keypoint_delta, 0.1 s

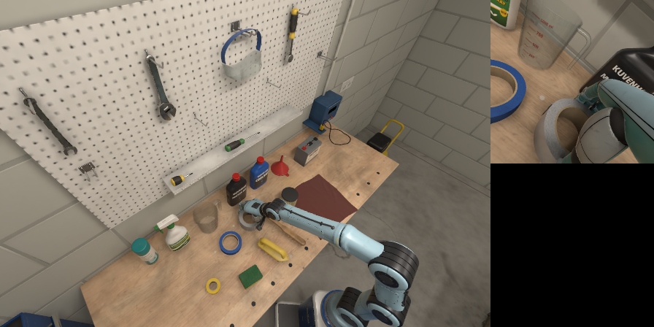R 42 1100 532, 0 100 0, -76 0 64, 109, tips 18 0 150, 25 127 146, 5 127 146, -15 123 144, -33 122 123. Camera 1140, 1 77 64, 100 -1 0

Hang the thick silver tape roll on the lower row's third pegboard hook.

R499501500490499510513500490t501514502i500489503m500497500r500498500l500500500
